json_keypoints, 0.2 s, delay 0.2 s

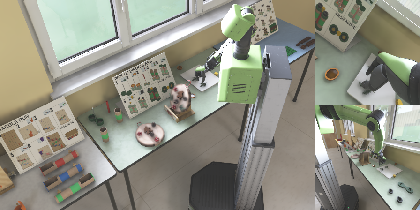R 237 -540 73, -2 7 -100, 79 -61 -6, 11, tips 15 28 125, 15 65 126, 7 44 74, -10 40 66. Base. Camera 182 1133 1480, 16 -70 -70, -98 -17 -6
{"arm": {"points": [239.6, -549.2, 193.0, 224.7, -530.9, 74.3, 249.3, -550.0, 72.4], "thumb": [15.1, 28.3, 124.6], "index": [14.9, 65.4, 125.7], "middle": [6.5, 43.7, 74.0], "ring": [-10.0, 40.1, 66.2]}, "base": [0.0, 0.0, 0.000]}

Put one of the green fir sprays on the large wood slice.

{"arm": {"points": [220.0, -556.5, 155.4, 213.6, -535.7, 36.4, 238.2, -554.2, 35.8], "thumb": [15.2, 28.4, 124.7], "index": [14.6, 65.6, 125.7], "middle": [6.0, 43.7, 73.3], "ring": [-10.0, 40.1, 66.3]}}
